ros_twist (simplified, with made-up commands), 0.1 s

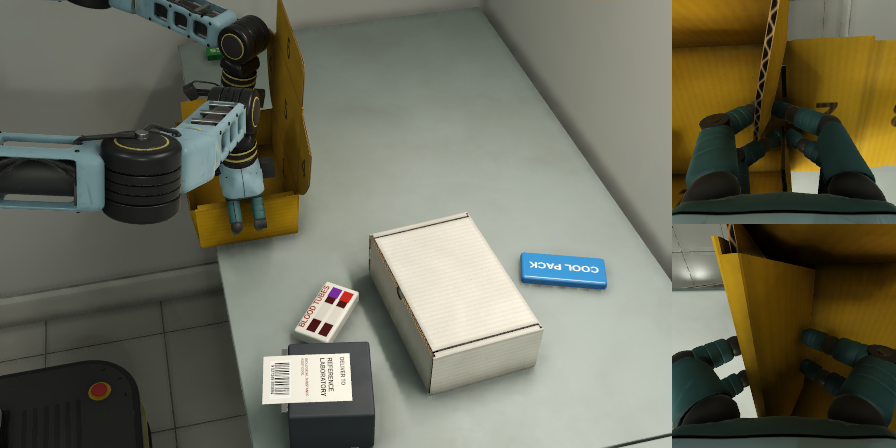R 471 -38 24, 0 -3 -100, 1 100 -3, 31, tips 19 -25 112, 19 23 112, -19 24 113, -19 -24 112. L 474 184 15, -20 1 -98, 5 100 0, 0, tips 18 -7 122, 19 -19 130, -19 -6 124, -19 7 124. Base. Camera 386 -1104 1003, 16 72 -68, 97 -22 -1

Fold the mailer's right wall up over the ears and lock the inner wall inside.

right_twist: {linear: {x: 0.000, y: -0.008, z: -0.005}, angular: {x: 0.00, y: 0.00, z: 0.00}}
right_gripper: {position: 0.014}
right_thumb: {thumb_x: 0.000, thumb_y: 0.000, thumb_z: 0.000}
right_index: {index_x: 0.000, index_y: 0.000, index_z: 0.000}
right_middle: {middle_x: 0.000, middle_y: 0.000, middle_z: 0.000}
right_ring: {ring_x: 0.000, ring_y: 0.000, ring_z: 0.000}
left_twist: {linear: {x: 0.000, y: 0.000, z: 0.000}, angular: {x: 0.00, y: 0.00, z: 0.00}}
left_gripper: {position: 0.000}
left_thumb: {thumb_x: 0.000, thumb_y: 0.000, thumb_z: 0.000}
left_index: {index_x: 0.000, index_y: 0.000, index_z: 0.000}
left_middle: {middle_x: 0.000, middle_y: 0.000, middle_z: 0.000}
left_ring: {ring_x: 0.000, ring_y: 0.000, ring_z: 0.000}
cmd_vel: {linear: {x: 0.000, y: 0.000}, angular: {z: 0.00}}
